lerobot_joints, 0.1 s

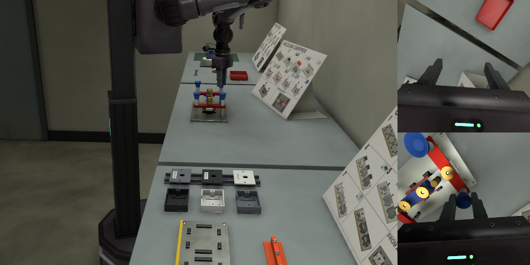R joints 104 17 -112 124 -68 1 60, 322 -31 959, 1 1 -100, 72 70 1, 28. L joints 144 47 -141 93 -81 33 42, 497 349 1155, 1 -1 -100, 99 16 1, 80. Torso joints 785. Base. Camera -217 -1686 1390, 24 90 -36, 97 -25 2
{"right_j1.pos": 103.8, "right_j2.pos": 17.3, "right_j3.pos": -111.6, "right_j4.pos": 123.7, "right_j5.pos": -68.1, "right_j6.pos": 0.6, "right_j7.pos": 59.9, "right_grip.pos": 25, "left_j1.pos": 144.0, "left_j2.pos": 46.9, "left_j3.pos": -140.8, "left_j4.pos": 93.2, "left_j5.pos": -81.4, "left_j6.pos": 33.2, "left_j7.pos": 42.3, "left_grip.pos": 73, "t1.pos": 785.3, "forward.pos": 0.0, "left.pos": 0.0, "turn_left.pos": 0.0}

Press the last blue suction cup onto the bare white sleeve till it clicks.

{"right_j1.pos": 104.0, "right_j2.pos": 17.1, "right_j3.pos": -111.3, "right_j4.pos": 123.2, "right_j5.pos": -68.5, "right_j6.pos": 1.6, "right_j7.pos": 59.7, "right_grip.pos": 17, "left_j1.pos": 144.0, "left_j2.pos": 47.0, "left_j3.pos": -140.8, "left_j4.pos": 93.2, "left_j5.pos": -81.3, "left_j6.pos": 33.1, "left_j7.pos": 42.3, "left_grip.pos": 73, "t1.pos": 785.8, "forward.pos": 0.0, "left.pos": 0.0, "turn_left.pos": 0.0}
